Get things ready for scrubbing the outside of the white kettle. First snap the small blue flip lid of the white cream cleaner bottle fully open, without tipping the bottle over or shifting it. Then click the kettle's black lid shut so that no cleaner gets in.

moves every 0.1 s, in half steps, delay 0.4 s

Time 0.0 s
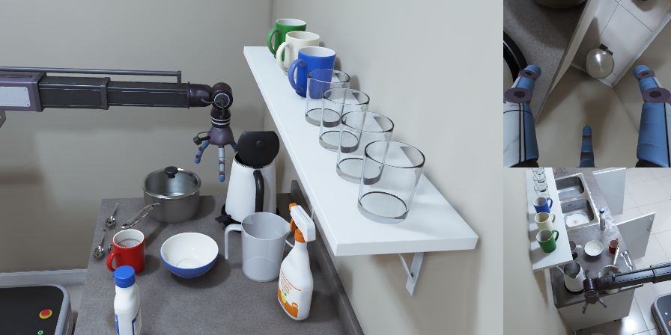C529 R482705617500600500486500599142t500418647i571541647m429541647e457644616

hold
R500496500
R500488500e500488500
R500474500e500474500
R500460500e500462500
R500448500e500452500
R500438500e500448500
R500434500e500448500
R500434500e500448500
R500436500e500450500
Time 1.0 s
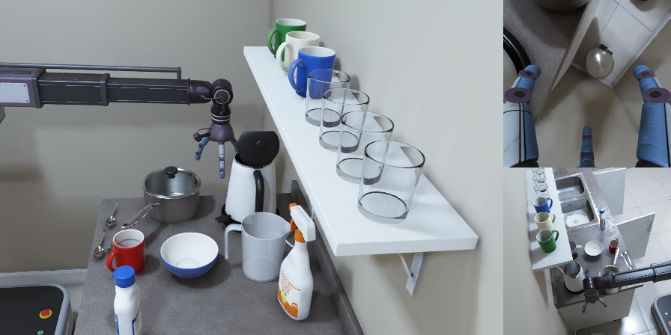C529 R482700617500600500486500599142t500418647i571541647m429541647e457637616

R500434500e500450500
R500436500e500450500
R500436500e500450500
R500436500e500450500
R500436500e500450500
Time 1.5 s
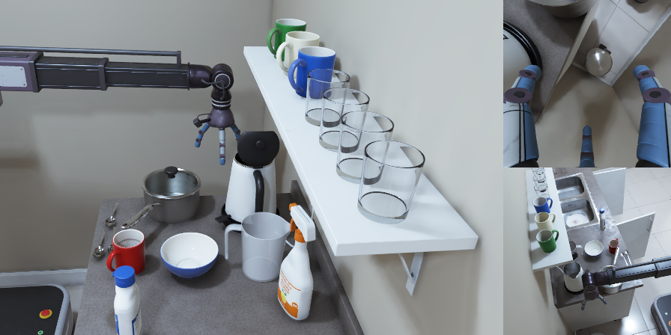C529 R482688617500600500486500599142t500418647i571541647m429541647e457625616

R500436500e500450500
R500436500e500450500
R500436500e500450500
R500440500e500450500
R500450500e500450500
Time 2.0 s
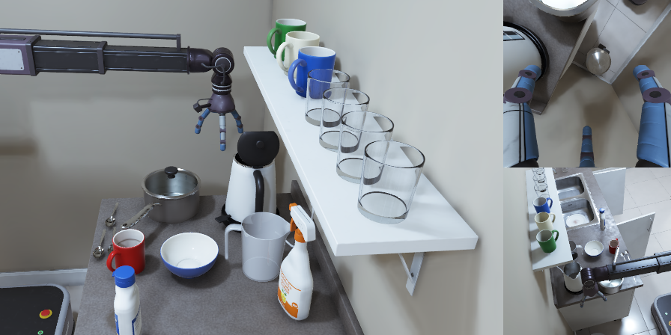C529 R482675617500600500486500599142t500418647i571541647m429541647e457612616

R500464500e500466500
hold
hold
hold
R475502482500506500500t500503500i497499500m503499500
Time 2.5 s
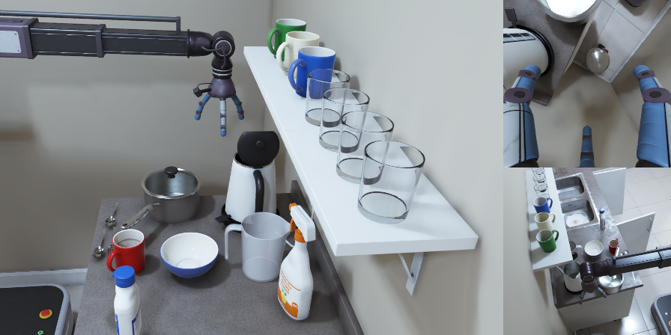C529 R482663617500600500486500599142t500418647i571541647m429541647e457601616

R448500463501514498500t500509500i493496500m507496500
R423500440501522498500t500512500i490494500m510494500
R418498425503526499500t500510500i491494500m509494500
R418500412503530499500t500507500i491495500m509495500
R424500404503532499500t500505500i491495500m509495500
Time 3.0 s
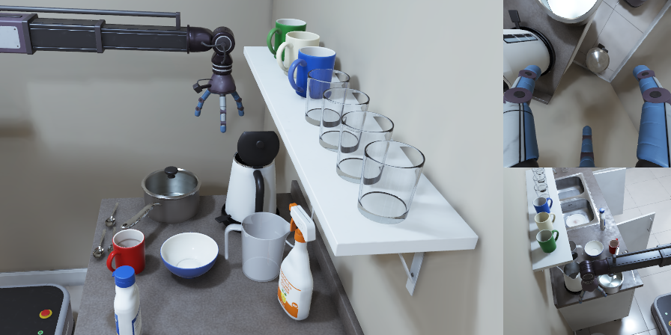C529 R480662616500600500488500599142t500420647i569540647m431540647e453601613

R431500396501534498500t500505500i491495500m509495500
R440500391501536498500t500506500i491495500m509495500
R450500386501538498500t500507500i491495500m509495500
R458500383502538501500t500508500i491495500m509495500
R466500379502538501500t500508500i490494500m510494500
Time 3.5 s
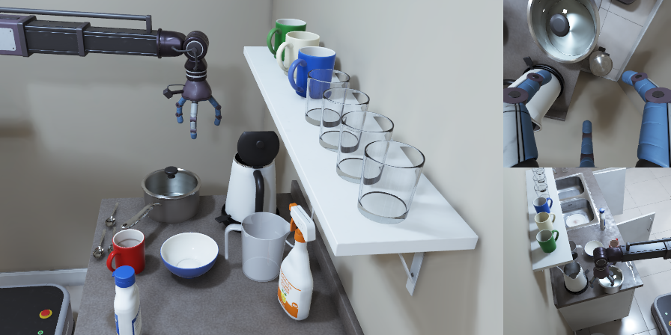C529 R461662597502600502511498599110t500435647i554531647m446531647e433600594

R473500378503536499500t500508500i490494500m510494500
R477500377501536498500t500508500i496497500m504497500
R481500377501536498500t500508500i495497500m505497500
R486500376501536498500t500511500
R490500376501536498500t500503499i493496498m507496498
